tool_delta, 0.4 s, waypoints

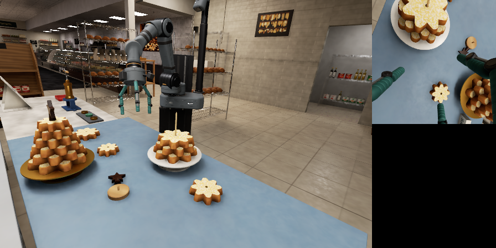R -211 256 835, 12 93 -36, 29 -38 -88, 128. Camera 1249, 2 33 94, 100 -6 0

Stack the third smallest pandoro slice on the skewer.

R397394511499487531500
